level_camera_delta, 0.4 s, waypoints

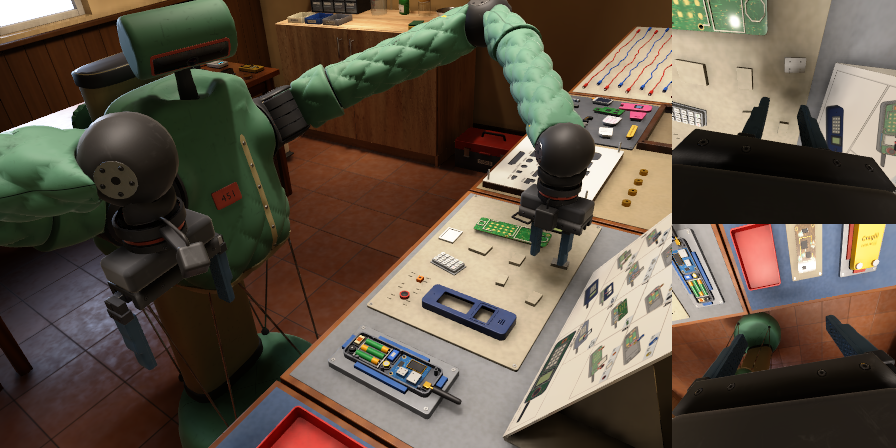R -214 400 435, 0 100 0, -57 0 -82, 110. L 330 602 764, 0 100 0, 71 0 -71, 40. Camera 659, -6 54 84, 99 11 0

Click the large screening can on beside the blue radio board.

R500500500 L536517532501476500500
